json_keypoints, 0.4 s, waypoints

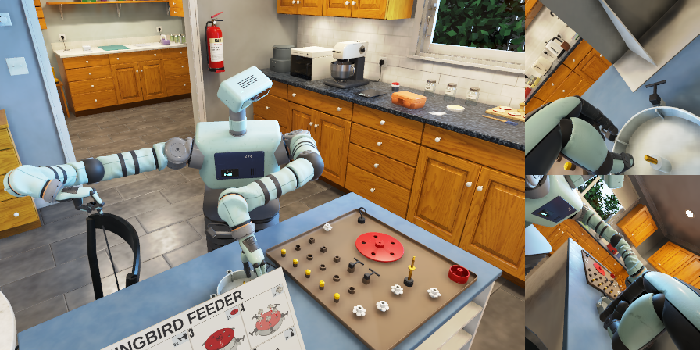R 481 -411 201, 0 43 -91, -1 91 43, 0, tips 18 37 67, 15 40 105, 5 37 63. L 656 14 80, 1 0 -100, -81 -58 -1, 18, tips 12 -19 105, 13 -61 106, 5 -37 62. Base. Camera 1383 -22 752, -89 8 -45, 9 100 -1
{"right": {"points": [481.1, -462.5, 309.1, 480.6, -420.5, 196.3, 480.5, -402.4, 204.8], "thumb": [17.6, 36.9, 67.5], "index": [14.8, 40.2, 104.6], "middle": [4.9, 36.6, 62.9]}, "left": {"points": [655.2, 13.9, 199.5, 641.1, 2.9, 79.4, 671.6, 24.7, 79.6], "thumb": [12.3, -18.5, 104.7], "index": [12.7, -60.7, 105.8], "middle": [5.1, -36.6, 62.2]}, "base": [0.0, 0.0, 0.000]}

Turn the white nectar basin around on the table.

{"right": {"points": [481.1, -462.3, 309.2, 480.6, -420.4, 196.3, 480.5, -402.3, 204.9], "thumb": [18.2, 37.2, 67.2], "index": [14.8, 40.0, 104.5], "middle": [4.9, 36.6, 62.8]}, "left": {"points": [645.2, -8.2, 199.4, 635.4, -24.0, 79.3, 656.1, 7.6, 79.4], "thumb": [12.3, -17.9, 104.7], "index": [12.5, -60.5, 105.9], "middle": [4.7, -37.0, 62.2]}}
